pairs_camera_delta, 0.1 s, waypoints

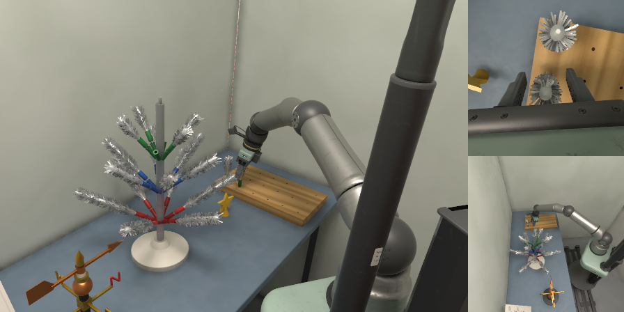R 21 65 1503, -32 80 50, 34 -40 85, 58. Base. Camera 787, 8 -89 -45

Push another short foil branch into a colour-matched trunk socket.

position x=+1 y=+0 z=-1 grip=-30 | base forward=+0 left=+0 turn_left=+0.0
